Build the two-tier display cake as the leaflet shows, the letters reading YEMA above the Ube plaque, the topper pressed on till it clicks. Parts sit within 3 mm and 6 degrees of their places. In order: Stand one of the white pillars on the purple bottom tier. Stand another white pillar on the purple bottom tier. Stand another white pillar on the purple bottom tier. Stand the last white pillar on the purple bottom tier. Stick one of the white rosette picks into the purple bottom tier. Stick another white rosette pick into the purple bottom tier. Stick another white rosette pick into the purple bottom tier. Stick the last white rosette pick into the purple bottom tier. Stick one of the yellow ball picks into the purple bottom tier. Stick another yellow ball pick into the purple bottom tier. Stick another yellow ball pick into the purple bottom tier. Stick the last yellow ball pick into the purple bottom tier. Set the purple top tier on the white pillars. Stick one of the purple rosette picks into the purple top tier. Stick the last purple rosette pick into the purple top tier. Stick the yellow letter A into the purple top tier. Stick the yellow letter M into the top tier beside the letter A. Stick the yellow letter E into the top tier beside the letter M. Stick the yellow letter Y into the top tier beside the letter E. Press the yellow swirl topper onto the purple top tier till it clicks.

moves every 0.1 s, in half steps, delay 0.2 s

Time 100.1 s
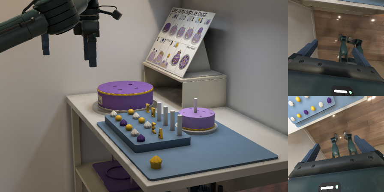C514 R459556591500600500524500403110e451514517 L412559652500600500525500403110e345507685

hold
R497498494
R494498483
R485494464
R477488442
R471484425
R465484414
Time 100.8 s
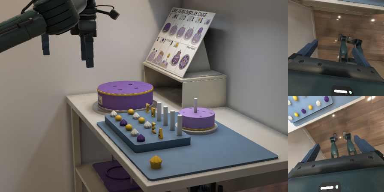C514 R457555585500600500524500403110e451513513 L413559652500600500525500403110e344507685

R463484410
R462482408
R462482408e477494412
R462482408
R462482406
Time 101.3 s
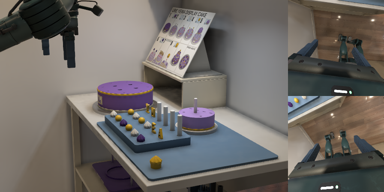C514 R447551561500600501524501403110e450512490 L412559652500600500525500403110e344507685

R462482406
R462482406
R462482408e453512417
R460482406e447516418
R460484406e444522424
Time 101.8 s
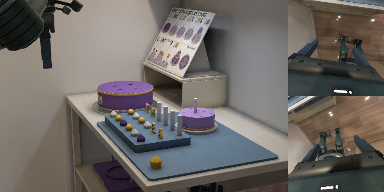C514 R437546536500600501524501403110e441514466 L413559652500600500525500403110e344507685

R465484412
R468484419
R476488438
R485492460e469512474
R491496479e480502486
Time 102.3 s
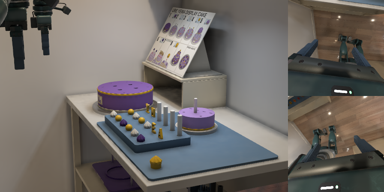C514 R427542513500600501525501403110e426520446 L412559652500600500525500403110e344507685

hold
hold
hold
B504501501
B515502505
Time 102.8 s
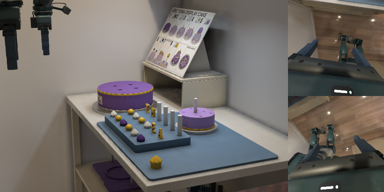C514 R425542509500600500525500403110e421522442 L412559652500600500525500403110e344507685

B529505511
B541507515
B551509519
R502500502 B556510520
B558510521
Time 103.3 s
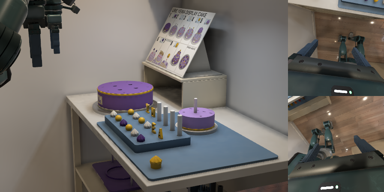C514 R440542517500600500528500404110e435522449 L422559660500600501528500404110e351507689

B555509520
B548508518
B539507514
B527505510
B513502505
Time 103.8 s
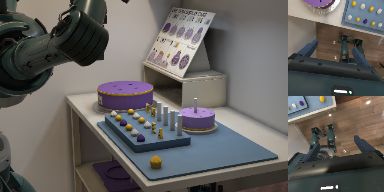C514 R470542536499600500535500406110e471522468 L442559678500600500535500406110e369507701

hold
hold
hold
hold
hold
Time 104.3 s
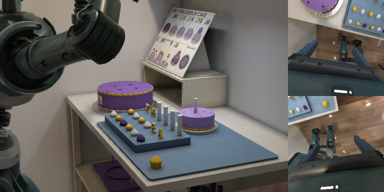C514 R475541540500600500536500407110e479522474 L444558681500600501537500407110e373507704

hold
hold
L500500502
L501500506500498498500
L499502512498494496500
L500502518495492495500e484516504
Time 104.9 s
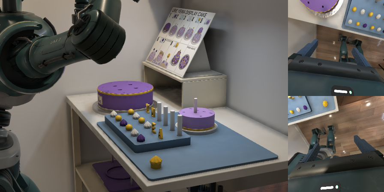C514 R475542540500600500536500407110e479522474 L444559681500600500537500407110e373507705

L501504524493488493500e480520504
L502508530493486491500e477530507
L502512534491484489500e475540509
L502514536488484487500e475552511
L504520536486484488500e477556511
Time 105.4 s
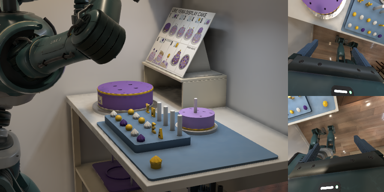C514 R475542540500600500536500407110e479522474 L445560686506600496545494411110e368513706

L510528535484482488500e483562512
L516534532484484488500e492570513
L522540528482486488500e499574512
L530544516480490488500e510576515
L541550507483494490500e522582513
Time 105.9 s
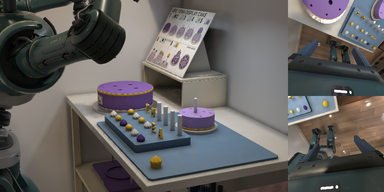C514 R475542540500600500536500407110e479522474 L447566696520597484556475421110e363530709

L552552496483496492500e540576513
L562552482483500494500e552572510
L573546469487506494500e567566508
L579544456491510495500e577556505
L586538445496514497500e587542501
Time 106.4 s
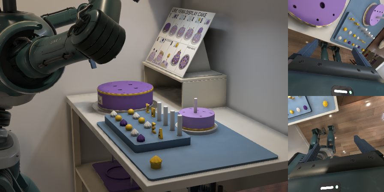C514 R475542540500600500536500407110e479522474 L459579697529590468558457430110e372551713

L587530439500516496500e594530496
L584522433504518498500e596512494
L582516427510520499500e601500489
L578510430516522498500e599486486
L572504431520522498500e596476480
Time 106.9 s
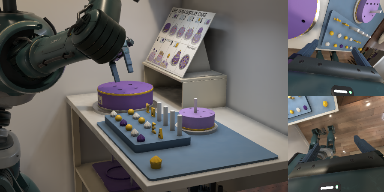C514 R475542540500600500536500407110e479522474 L482589682527588461546453425110e397561712

L565498440522520497500e588468477
L560496444526518497500e581462474
L553494453528516495500e571454473
L546490462528516495500e561452472
L539488471526514495500e553458471
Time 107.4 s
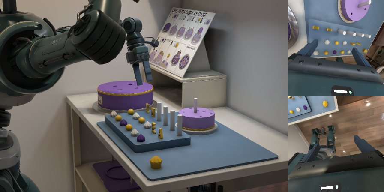C514 R475542540500600500536500407110e479522474 L502590664521594474529469410110e423554706

L534488478526510495500e545460472
Re498500498 L528488484524508495500e535460475
L523488489520508496500e528462478
L519490492516506496500e522470481
L514492496512502499500
